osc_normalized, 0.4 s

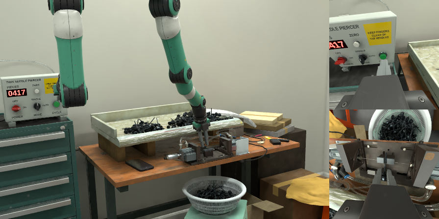R 159 -546 73, 13 -28 -95, 24 94 -25, 16. L 443 88 360, 89 -16 -42, -18 -98 0, 0. Base. Camera -1148 668 587, 79 -58 -18, -60 -80 -4

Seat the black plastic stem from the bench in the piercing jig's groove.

[-0.102, 0.082, 0.242, -0.300, -0.128, 0.000, 0.06, 0.000, 0.000, 0.000, 0.000, 0.000, 0.000, 1.00, 0.000, 0.000, 0.000]
